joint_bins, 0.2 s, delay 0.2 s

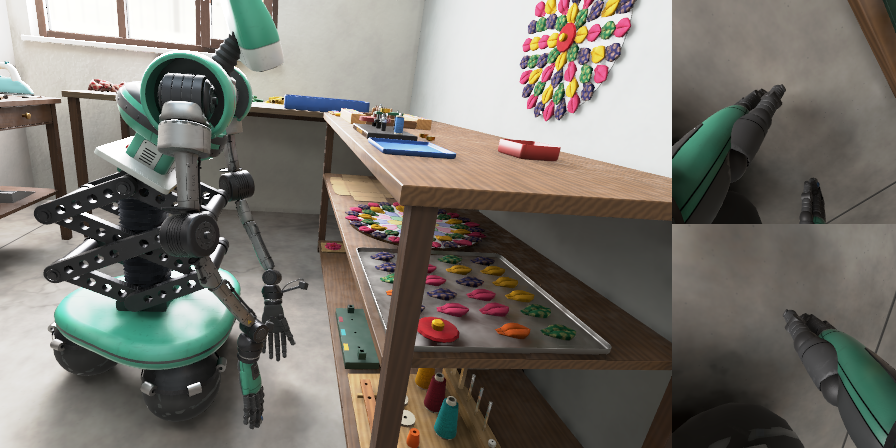R joints 31 23 -57 51 24 -44 64, 249 -221 92, -65 17 -74, 63 -42 -65, 29, tips 55 104 75, 27 143 97, 4 153 101, -18 144 97, -40 123 85. L joints 37 -1 -54 37 48 -22 101, 371 -86 147, 4 -91 -42, -10 -42 90, 29, tips 56 -104 74, 27 -143 97, 5 -153 102, -18 -145 97, -39 -121 88. Torso joints 7. Base. Camera 375 -1148 916, 12 94 -31, 99 -10 9

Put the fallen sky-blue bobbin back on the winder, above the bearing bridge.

127 130 128 132 127 126 129 78 128 128 128 128 128 128 128 128 128 128 128 128 128 128 128 127 130 128 133 126 127 130 79 128 128 128 128 128 128 128 128 128 128 128 128 128 128 128 128 128 128 128
